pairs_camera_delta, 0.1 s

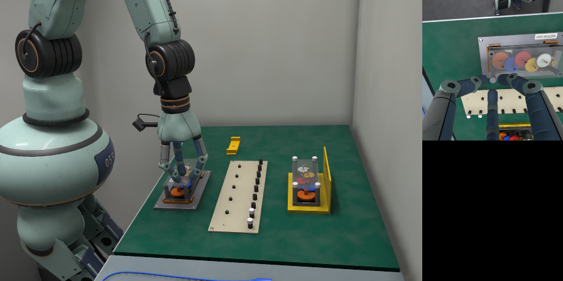R -60 73 871, 8 92 38, 69 -33 64, 21, tips 0 -18 146, 16 9 147, -16 9 147. Base. Camera 475, -8 -92 -38

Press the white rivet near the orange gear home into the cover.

position x=+0 y=+0 z=+0 grip=-6 thumb thumb_x=+0 thumb_y=+4 thumb_z=+0 index index_x=-5 index_y=-2 index_z=+0 middle middle_x=+4 middle_y=-3 middle_z=+0 | base forward=+0 left=+0 turn_left=+0.0
